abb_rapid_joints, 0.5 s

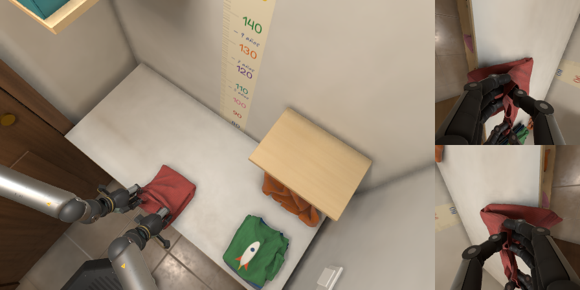R joints 101 24 -111 109 -61 -32 -8, 616 -65 87, 60 7 -79, -80 5 -60, 1, tips 0 -7 143, 23 3 144, 0 12 147, -23 4 145. L joints 111 21 -126 112 -49 -28 -7, 610 68 85, 60 -10 -79, 80 0 60, 1, tips 0 7 142, 23 -4 144, 0 -12 147, -23 -6 144. Torso joints 654. Base. Camera 629 -296 1176, 28 21 -94, 62 -79 1
T_ROB_R: MoveAbsJ [100.8,24.4,-111.3,108.5,-61.1,-32.3,-8.1], vmax, fine, tool0;
T_ROB_R: g_MoveTo 0.9;
T_ROB_R: Set_thumb [0.0,-6.5,143.0];
T_ROB_R: Set_index [23.0,3.1,144.1];
T_ROB_R: Set_middle [0.0,12.1,146.8];
T_ROB_R: Set_ring [-23.0,4.3,144.7];
T_ROB_L: MoveAbsJ [111.1,21.1,-125.5,111.7,-48.6,-28.0,-6.6], vmax, fine, tool0;
T_ROB_L: g_MoveTo 0.7;
T_ROB_L: Set_thumb [0.0,6.6,142.2];
T_ROB_L: Set_index [23.0,-4.0,143.8];
T_ROB_L: Set_middle [0.0,-11.9,146.8];
T_ROB_L: Set_ring [-23.0,-5.7,144.3];
Set_torso [654.1];
Set_base [0.0,0.0,0.0];

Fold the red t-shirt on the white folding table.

T_ROB_R: MoveAbsJ [95.9,24.2,-115.9,112.3,-55.9,-47.3,-6.5], vmax, fine, tool0;
T_ROB_R: g_MoveTo 0.0;
T_ROB_R: Set_thumb [0.0,0.9,139.6];
T_ROB_R: Set_index [23.0,3.7,144.1];
T_ROB_R: Set_middle [0.0,3.8,143.6];
T_ROB_R: Set_ring [-23.0,2.9,144.0];
T_ROB_L: MoveAbsJ [103.3,22.9,-126.1,114.8,-44.3,-44.2,-10.1], vmax, fine, tool0;
T_ROB_L: g_MoveTo 0.0;
T_ROB_L: Set_thumb [0.0,0.0,139.1];
T_ROB_L: Set_index [23.0,-4.7,143.5];
T_ROB_L: Set_middle [0.0,-3.7,143.7];
T_ROB_L: Set_ring [-23.0,-5.0,144.4];
Set_base [0.1,0.0,0.0];
